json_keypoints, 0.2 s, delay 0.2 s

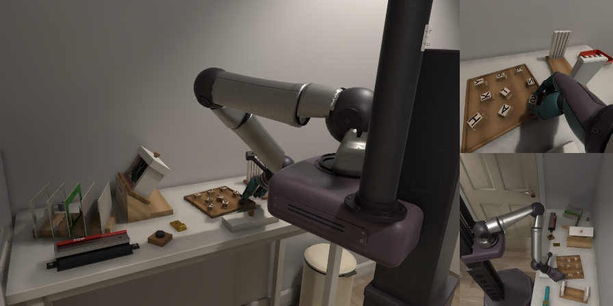R 513 -183 24, 43 33 -84, 61 -79 0, 7, tips 15 31 124, 16 63 125, 6 44 72, -10 40 64, -21 39 58. Base. Camera -237 653 533, 67 -68 -29, -70 -71 4
{"arm": {"points": [461.6, -223.6, 124.4, 505.2, -172.7, 23.9, 521.7, -194.1, 23.8], "thumb": [15.4, 31.2, 124.4], "index": [15.6, 63.0, 125.3], "middle": [6.2, 43.6, 72.4], "ring": [-9.7, 40.1, 64.4], "little": [-21.3, 39.3, 57.8]}, "base": [0.0, 0.0, 0.000]}

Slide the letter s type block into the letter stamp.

{"arm": {"points": [462.2, -223.4, 138.5, 508.1, -175.2, 38.1, 520.3, -191.1, 38.1], "thumb": [16.3, 48.2, 119.0], "index": [17.5, 46.8, 119.9], "middle": [6.2, 43.6, 68.6], "ring": [-9.7, 40.0, 60.5], "little": [-20.1, 40.3, 55.0]}, "base": [-0.3, -0.2, 0.000]}
